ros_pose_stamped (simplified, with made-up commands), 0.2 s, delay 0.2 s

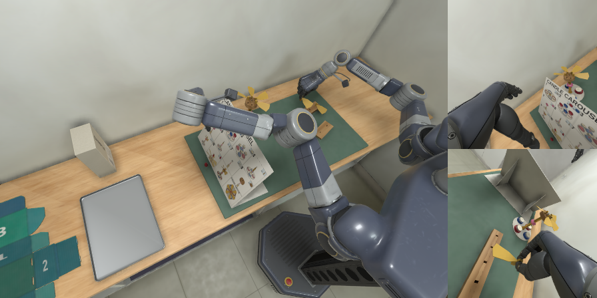R 585 -285 170, 18 -2 -98, 20 98 2, 0, tips 15 37 124, 17 52 126, 6 44 64, -10 41 57, -21 40 52. L 601 289 418, 2 -23 -97, -93 35 -10, 96, tips 15 12 123, 21 -106 124, 4 -106 125, -13 -107 122, -28 -104 102. Base. Camera 198 537 981, 39 -33 -86, -60 -80 4
right_pose: {position: {x: 0.5850, y: -0.2852, z: 0.1705}, orientation: {x: 0.100, y: 0.991, z: 0.000, w: 0.090}}
right_gripper: {position: 0.0000}
right_thumb: {thumb_x: 0.0149, thumb_y: 0.0374, thumb_z: 0.1239}
right_index: {index_x: 0.0171, index_y: 0.0523, index_z: 0.1256}
right_middle: {middle_x: 0.0061, middle_y: 0.0441, middle_z: 0.0636}
right_ring: {ring_x: -0.0097, ring_y: 0.0410, ring_z: 0.0572}
right_little: {little_x: -0.0214, little_y: 0.0403, little_z: 0.0518}
left_pose: {position: {x: 0.6015, y: 0.2892, z: 0.4179}, orientation: {x: 0.561, y: -0.820, z: 0.101, w: 0.056}}
left_gripper: {position: 0.0960}
left_thumb: {thumb_x: 0.0151, thumb_y: 0.0120, thumb_z: 0.1231}
left_index: {index_x: 0.0211, index_y: -0.1057, index_z: 0.1242}
left_middle: {middle_x: 0.0040, middle_y: -0.1062, middle_z: 0.1253}
left_ring: {ring_x: -0.0125, ring_y: -0.1069, ring_z: 0.1216}
left_little: {little_x: -0.0281, little_y: -0.1044, little_z: 0.1022}
base: {forward: 0.0000, left: 0.0000, turn_left: 0.000}

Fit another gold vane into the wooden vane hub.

right_pose: {position: {x: 0.6111, y: -0.2045, z: 0.2148}, orientation: {x: 0.198, y: 0.976, z: 0.003, w: 0.091}}
right_gripper: {position: 0.0005}
right_thumb: {thumb_x: 0.0163, thumb_y: 0.0462, thumb_z: 0.1215}
right_index: {index_x: 0.0185, index_y: 0.0429, index_z: 0.1223}
right_middle: {middle_x: 0.0061, middle_y: 0.0451, middle_z: 0.0631}
right_ring: {ring_x: -0.0098, ring_y: 0.0416, ring_z: 0.0566}
right_little: {little_x: -0.0214, little_y: 0.0413, little_z: 0.0509}
left_pose: {position: {x: 0.6014, y: 0.2893, z: 0.4178}, orientation: {x: 0.561, y: -0.820, z: 0.101, w: 0.057}}
